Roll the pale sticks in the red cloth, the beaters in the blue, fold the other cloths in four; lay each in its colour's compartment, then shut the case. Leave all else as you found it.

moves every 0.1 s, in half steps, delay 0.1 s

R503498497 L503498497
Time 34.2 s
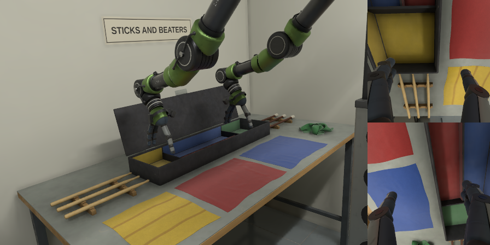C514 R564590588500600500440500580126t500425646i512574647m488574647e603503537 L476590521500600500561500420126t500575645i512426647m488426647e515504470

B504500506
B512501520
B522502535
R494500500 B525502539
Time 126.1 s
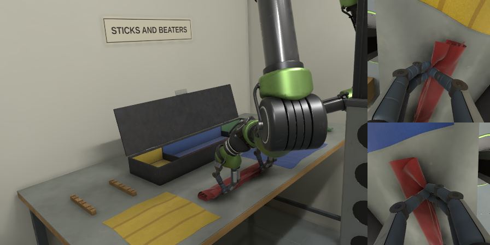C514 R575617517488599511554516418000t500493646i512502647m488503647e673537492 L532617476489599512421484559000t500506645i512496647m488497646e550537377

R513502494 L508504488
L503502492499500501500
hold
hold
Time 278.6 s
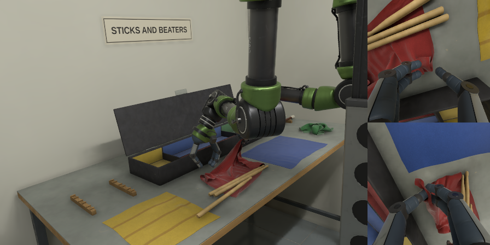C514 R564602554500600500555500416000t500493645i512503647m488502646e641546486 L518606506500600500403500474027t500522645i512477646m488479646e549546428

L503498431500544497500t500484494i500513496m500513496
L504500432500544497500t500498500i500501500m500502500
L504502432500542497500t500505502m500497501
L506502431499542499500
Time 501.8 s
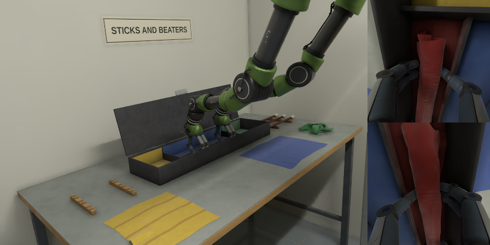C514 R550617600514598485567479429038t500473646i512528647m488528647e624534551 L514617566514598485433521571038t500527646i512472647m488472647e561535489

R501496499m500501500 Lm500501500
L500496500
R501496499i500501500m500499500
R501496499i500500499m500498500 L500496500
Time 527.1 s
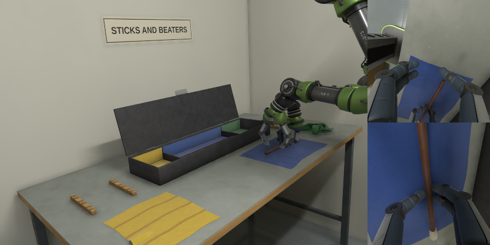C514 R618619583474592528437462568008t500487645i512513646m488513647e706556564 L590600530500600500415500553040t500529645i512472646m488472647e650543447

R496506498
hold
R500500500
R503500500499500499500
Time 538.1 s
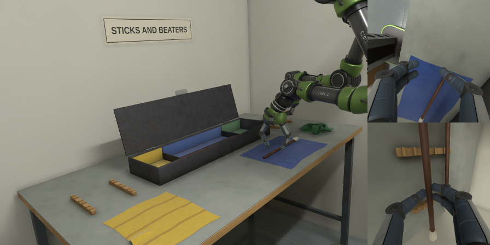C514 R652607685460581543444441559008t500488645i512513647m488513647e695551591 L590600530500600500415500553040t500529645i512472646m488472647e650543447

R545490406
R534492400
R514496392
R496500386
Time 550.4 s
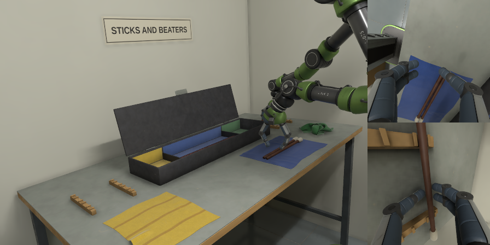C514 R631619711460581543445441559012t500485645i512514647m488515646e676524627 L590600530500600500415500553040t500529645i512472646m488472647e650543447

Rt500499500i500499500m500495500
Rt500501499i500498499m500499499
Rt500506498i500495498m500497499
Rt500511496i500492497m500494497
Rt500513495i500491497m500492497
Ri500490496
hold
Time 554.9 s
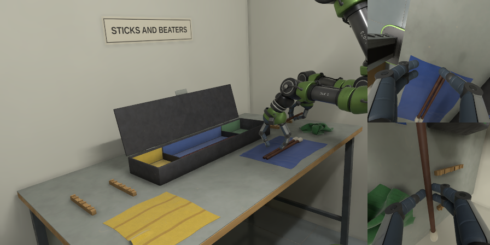C514 R656606655460581543445441559008t500487645i512512647m488513646e706556564 L590600530500600500415500553040t500529645i512472646m488472647e650543447

R466504386
R464504387
R464506387
R464506390499500499500
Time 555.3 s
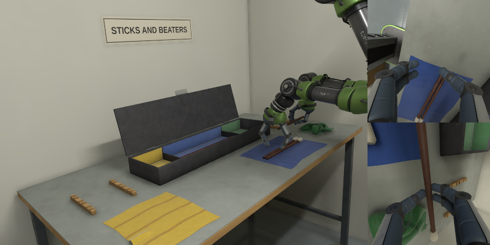C514 R648606633461582542444442559008t500487645i512512647m488513646e716554552 L590600530500600500415500553040t500529645i512472646m488472647e650543447

R465508397
R466510404497500500500
R467512412497498500500
R467512417496498498500
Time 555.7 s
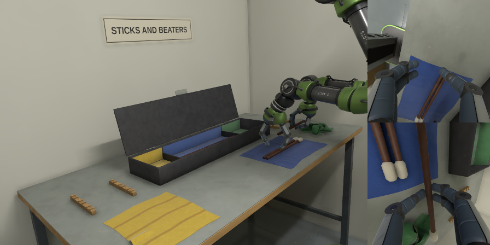C514 R643608617462582542444443560008t500487645i512512647m488513646e722553551 L590600530500600500415500553040t500529645i512472646m488472647e650543447

R468514422
R468514422496500498500
R471514422496500498500
R469514420496500498500
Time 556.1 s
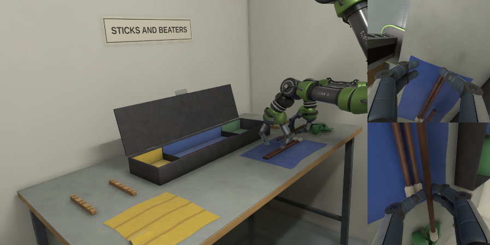C514 R638610603463583541443444560008t500487645i512512647m488513646e726553554 L590600530500600500415500553040t500529645i512472646m488472647e650543447

R469514423496500498500
R468514422496498498500
R469514423496498498500
R468514424496498498500
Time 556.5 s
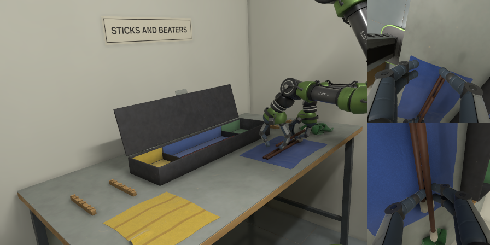C514 R632613590464584540442446562008t500487645i512512647m488513646e726553559 L590600530500600500415500553040t500529645i512472646m488472647e650543447

R470516430496500498500
R473516449496500498500
R479520470496500498500
R485520486
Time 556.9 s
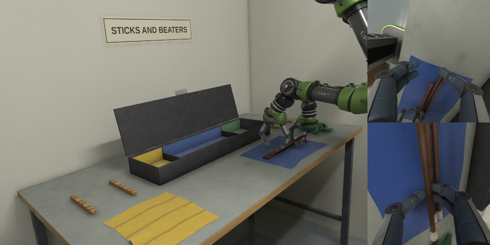C514 R627616577465586538441448562008t500487645i512512647m488513646e721554563 L590600530500600500415500553040t500529645i512472646m488472647e650543447

R486518493
R489514496497500500500
R492510497
R496506498
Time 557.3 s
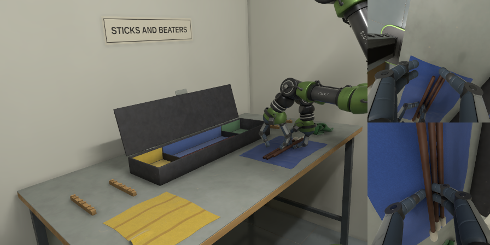C514 R624619576465586537441449563008t500487645i512512647m488513646e719555563 L590600530500600500415500553040t500529645i512472646m488472647e650543447

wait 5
R501500501
hold
hold
hold
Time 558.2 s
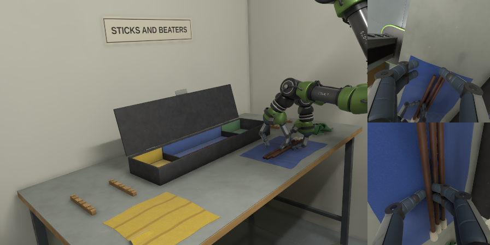C514 R624620576465586537441450563008t500487645i512512647m488513646e718555563 L590600530500600500415500553040t500529645i512472646m488472647e650543447

Rt500508497i500492497m500494498
Rt500503499i500497499m500498499
Rt500499500i500501500m500501500
Rt500498500i500502500m500502500
Rt500497500i500503500m500503500
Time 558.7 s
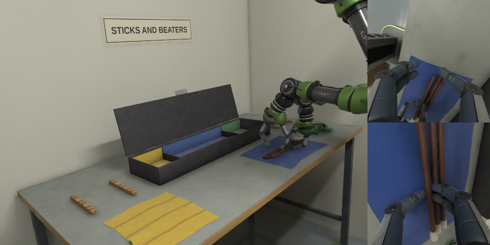C514 R624620576466586537441450563012t500485645i512514647m488514646e718555563 L590600530500600500415500553040t500529645i512472646m488472647e650543447

hold
Ri500503500m500501500
Rt500498500i500502500m500501500
hold
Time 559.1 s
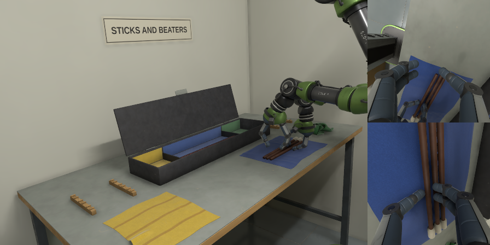C514 R624620576466586537441450563016t500483645i512517647m488516646e718555563 L590600530500600500415500553040t500529645i512472646m488472647e650543447

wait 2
R500494500 L503500500t500496500i500504500m500504500
R500490500 L504500502500502500500t500497500i500502500m500502500
R500482500 L507500502500504500500i500502500m500503500
R501476501501498499500 L510500502t500498500i500502500m500502500
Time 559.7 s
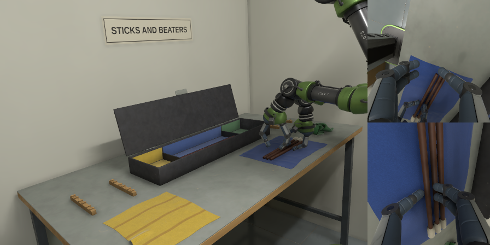C514 R624619576465586537441450563018t500482645i512517647m488517646e718555563 L590600530500600500415500553035t500527645i512474646m488474647e650543447

R505470506503494497500 L511502504500504500500t500494499i500505499m500505499
R509468510506488495500 L511502504500504500500t500499500i500501500m500501500
R516472518509480492500 L510502505500506500500
R520476525513472488500 L510502505
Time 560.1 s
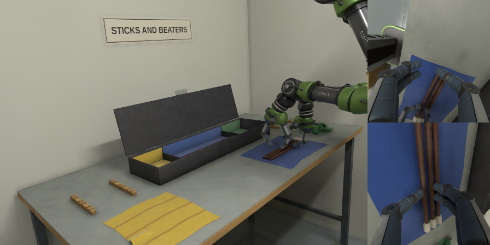C514 R624614576465586537439450561018t500482645i512517647m488517646e719555563 L592601531500600500416500555029t500523645i512477646m488477646e649543446

R524480530514466485500 L510502505500506500500
R525482531515464484500 L511502504
R527484530515464484500 L511502504500506500500
R527488527515462484500 L511502504
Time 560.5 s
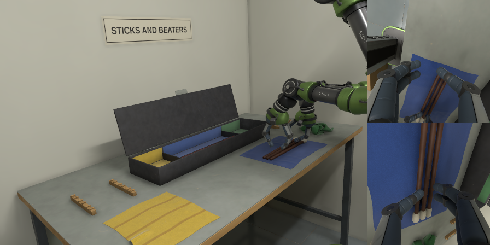C514 R628610582465586537423451542018t500482645i512517647m488517646e720554562 L594601532500600500418500558031t500525645i512476646m488476646e647542445

R525488526515462484500 L510502502501506501500
R526492523512462484500 L510500502
R523494520511464482500 L511500504500506500500
R523496517511464482500 L510500505
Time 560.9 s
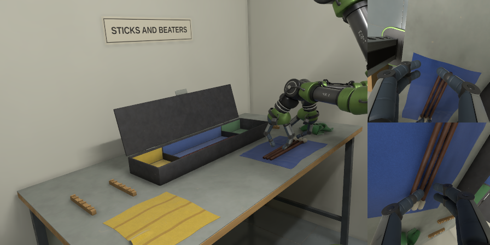C514 R632609586465586536413456522018t500482645i512517647m488517646e722554562 L595602532500600500420500560031t500525645i512476646m488476646e646542444

R523498517511462482500 L510502505500504500500
R523498517509462484500 L508502503500504500500
R523498517508462482500 L511502504500506500500
R522498515508462482500 L511502504
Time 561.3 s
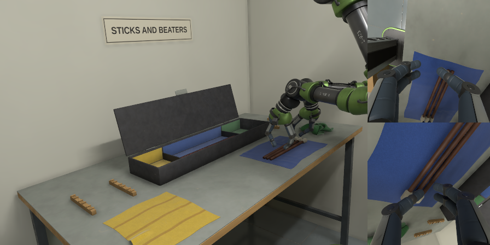C514 R636608589466588533406465496018t500482645i512517647m488517646e725554562 L597602533500600500422500562031t500525645i512476646m488476646e644542443

R523498514510462481500 L511502504500504500500
R523498514510464481500 L510502502500504500500
R522496515510464481500 L510504502500506500500
R522498515510464481500 L510504502
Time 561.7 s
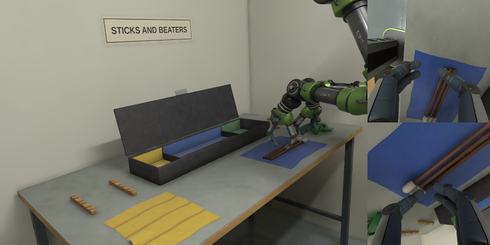C514 R640608591469590530406475476018t500482645i512517647m488517646e726553561 L598602533500600500423500564031t500525645i512476646m488476646e643542442

R522498515508462482500 L511504504500504500500
R522498513508462482500 L511504504500504500500
R521498511507462483500 L510504502
R521498508505460482500 L508504501500504500500
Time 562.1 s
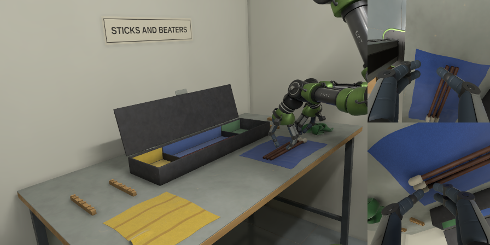C514 R643608594472592528412487455018t500482645i512517647m488517646e729553561 L600603534500600500425500566031t500525645i512476646m488476646e641542441

R519498507504460483500 L508506501
R518500503502460485500 L508506501
R517500501501460486500 L507506502500502500500
R516500500498460486500 L507506502
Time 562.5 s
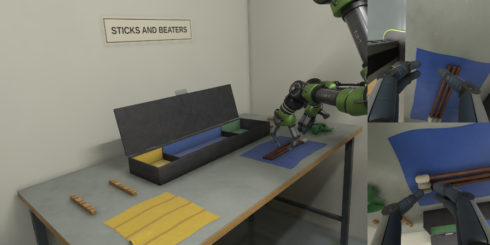C514 R647607595476594524424497435018t500482645i512517647m488517646e732552560 L601604534500600500426500567031t500525645i512476646m488476646e640541441

R514500498498460486500 L508508501500502500500
R516502497498460486500 L508508501500502500500
R516502497498460486500 L508506501
R516502497498460486500 L508506501500502500500
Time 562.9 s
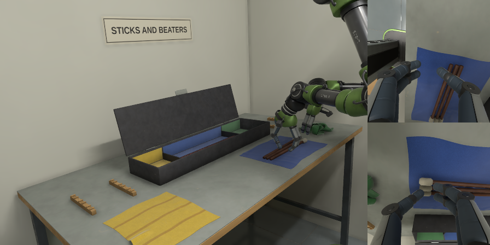C514 R649608595479596517442502419018t500482645i512517647m488517646e736550560 L603605534500600500427500568031t500525645i512476646m488476646e639541440

R517500498500460484500 L508506501
R514500498500460484500 L508508501500502500500
R514500498498460486500 L507506502500502500500
R514502498498462486500 L506506500
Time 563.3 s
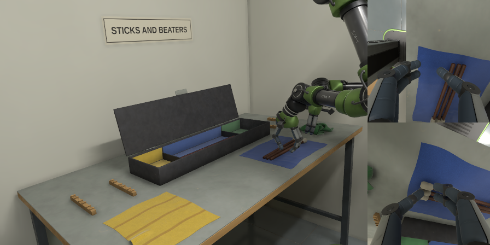C514 R652608594484598512463505407018t500482645i512517647m488517646e739549559 L604606535500600500428500569031t500525645i512476646m488476646e637541439

R516502497498460486500 L506506500500502500500
R514500495498460486500 L508508501500502500500
R513502494498460489500 L508508501
R513504491499460490500 L508508501500502500500
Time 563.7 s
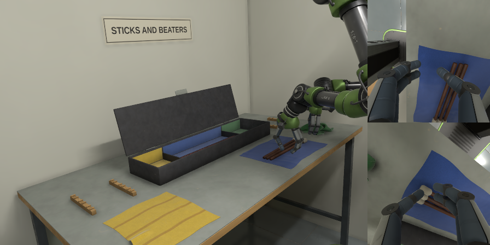C514 R655608593492599507490506401018t500482645i512517647m488517646e743548557 L605608535500600500429500570031t500525645i512476646m488476646e635541439

R512506487499458493500 L508506501
R511506482498458494500 L508506501500504500500
R511506482499458496500 L508506501
R508506482497458497500 L507508499
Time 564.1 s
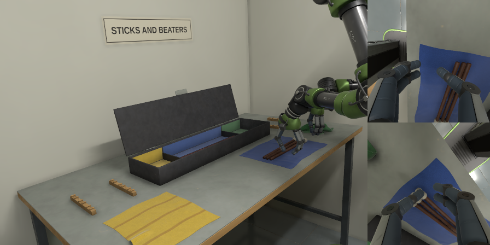C514 R657609592495600505511506401018t500482645i512517647m488517646e746546556 L606609535500600500429500571031t500525645i512476646m488476646e634541439

R509506484497458497500 L507508499
R510508481497458497500 L507508499500502500500
R510508481499456496500 L507506502
R510508481499456496500 L507506502
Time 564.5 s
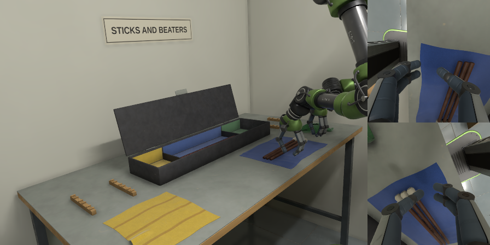C514 R658610589496600503536504407018t500482645i512517647m488517646e751544555 L608610535500600500430500572031t500525645i512476646m488476646e633541438

R508506482499458496500 L507506502500502500500
R509508484497460497500 L508506501
R508506485497464497500 L506506500
R508504488497472497500 L506504500500502500500
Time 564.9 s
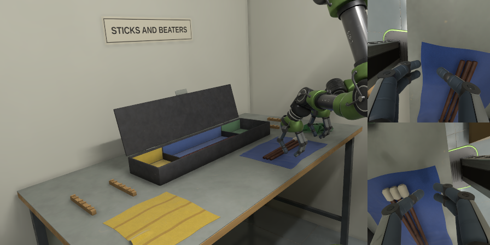C514 R660612585499600501558502419018t500482645i512517647m488517646e754541554 L609611535500600500431500572031t500525645i512476646m488476646e631541438

R503502492499484499500
hold
hold
R500500500
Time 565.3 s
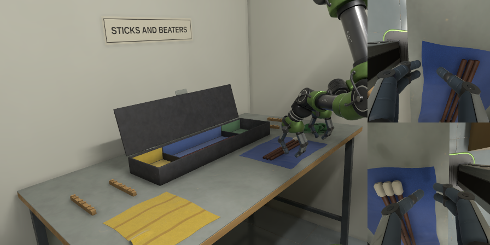C514 R661612584500600500568500427018t500482645i512517647m488517646e756540553 L610612535500600500432500573031t500525645i512476646m488476646e630541438

hold
hold
hold
L499502501
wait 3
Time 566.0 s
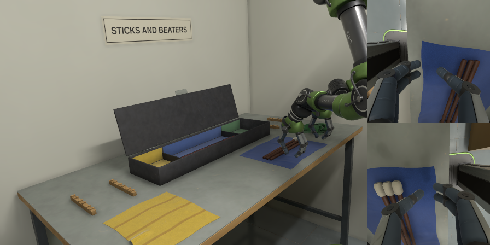C514 R661612584500600500568500427018t500482645i512517647m488517646e756540553 L609612535500600500432500573031t500525645i512476646m488476646e631541438

R500506500t500495500i500504500m500505500 L500506500
R501514499t500494500i500506500m500507500 L499514501t500497500i500502500m500503500
R501526499 L499526501t500501500i500499500m500499500
R501532499 L499532501t500497500i500502500m500502500
R500532500 L499532501t500501500i500500501m500499500
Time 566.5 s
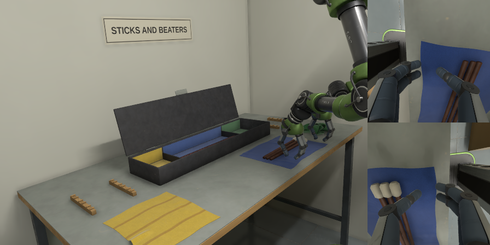C514 R661615583500600500568500427029t500476645i512522647m488523646e755541553 L609615535500600500432500573030t500524645i512477646m488477646e631542439

R500528500 L499528501
R500524500 L500524500
R501522499 L500520500
R500516500 L500516500
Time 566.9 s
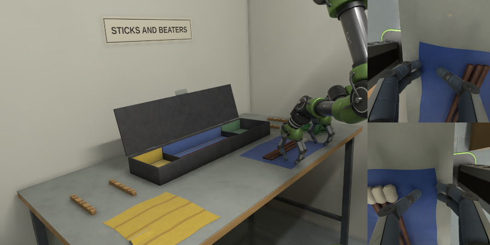C514 R661620583500600500568500427030t500476645i512523647m488523646e754541553 L609620536500600500432500573031t500524645i512477647m488477646e631542440

R500512500 L500512500
hold
R500504500
hold
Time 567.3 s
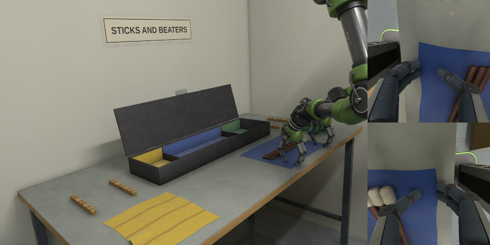C514 R661622583500600500568500427030t500476645i512523646m488523646e754542553 L609622536500600500432500573031t500524645i512477647m488476646e631543441

Rt500499500
hold
Rt500503500i500496500m500497500 Lt500497500i500504500m500504500
Rt500504500i500495500m500496500 Lt500496500i500505500m500505500
Lt500496500i500505500
Rt500504500i500495500m500496500 Lt500496500i500505500m500505500
Rt500504500i500495500m500496500 Lt500496500i500505500m500505500
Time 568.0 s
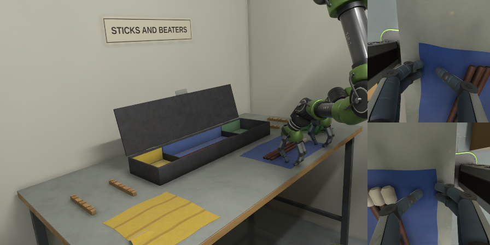C514 R661622583500600500568500427024t500479645i512520646m488520646e754542553 L609622536500600500432500573023t500521645i512481646m488481646e631543441

Rm500496500 Lt500496500i500505500m500505500
Rt500504500i500495500m500496500 Lt500496500i500505500m500505500
Rt500504500i500495500m500496500 Lt500496500i500504500m500505500
Rm500496500 Lt500496500i500504500m500505500
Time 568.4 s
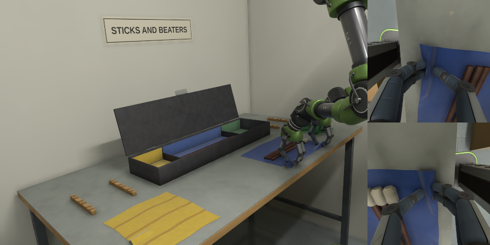C514 R661622583500600500568500427014t500484645i512515646m488515646e754542554 L609622536500600500432500573012t500516645i512488646m488487647e631543441

Rt500504500i500495500m500496500 Lt500496500i500504500m500505500
Ri500496500m500496500 L500502497500500500500t500496500i500504500m500505500
Rt500504500i500496500m500496500 Lt500496500i500504500m500505500
Ri500495500m500496500 Lt500496500i500504500m500505500
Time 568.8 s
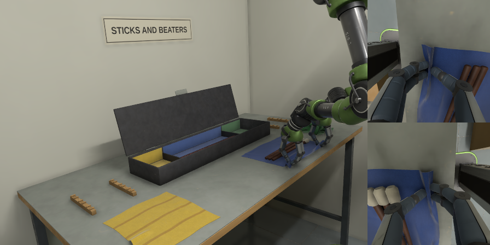C514 R661622583500600500568500427006t500487645i512510646m488511646e754542554 L609622536500600500432500573002t500512645i512492646m488493647e631543440

Rt500503500m500496500 L500502500t500496500i500504500m500505500
Rt500503500i500495500m500496500 Lt500496500i500504500m500505500
Rt500503501i500495500m500495500 Lt500496500i500504500m500505499
Rt500504501i500495500m500495500 Lt500495500i500505500
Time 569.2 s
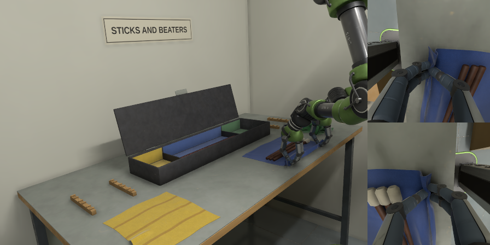C514 R661622583500600500568500427000t500490645i512506647m488508647e754542554 L609622536500600500432500573000t500509646i512496647m488496647e631543440

Rt500504500i500495500m500495500 L500504500t500499500i500501500m500502499
Rt500501500i500496500m500494500 Lt500488494i500509495m500511495
Rt500506497i500494497m500494497 Lt500478487i500518490m500520490
Rt500518491i500486493m500486493 Lt500471481i500523486m500525485
